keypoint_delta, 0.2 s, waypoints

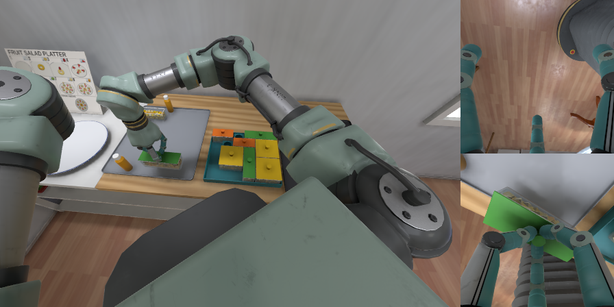R -262 456 322, -1 100 0, 100 1 -8, 9, tips 0 -9 145, 11 6 145, -14 8 145. L -466 316 -37, 0 100 0, 85 0 52, 142, tips 0 82 147, 71 -41 147, -71 -41 147. Base. Head -31 54. Camera 588, 0 81 58, 100 0 0

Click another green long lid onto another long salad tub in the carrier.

R567490494504501498495501499t500518489i477486483m524486484 L501500500499500500499499500 B500500500
